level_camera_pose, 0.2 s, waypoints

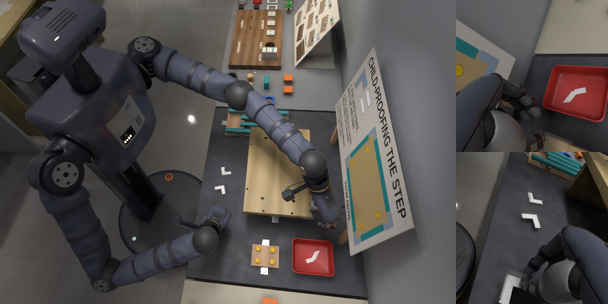R -129 993 342, -19 98 9, 40 -1 92, 0, tips 15 41 125, 17 55 126, 6 44 69, -10 40 61, -21 39 55. L 214 890 304, -6 100 7, -62 -9 78, 15, tips 15 -33 123, 23 -62 124, 6 -63 123, -10 -40 64, -22 -39 58. Base. Camera 1035, -6 85 53, 100 7 0
R468748336481598509540499592000t500500500i500500500m500500500r500500500l500500500 L553722326494600507438491578015t500500500i500500500m500500500r500500500l500500500 B500500500

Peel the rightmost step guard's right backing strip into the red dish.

R473739334466589529555493583000t501508497i501491497m500500498r500500498l500501498 L552714327486599499439492579000t501494498i500502499m500501499r500500499l501500500
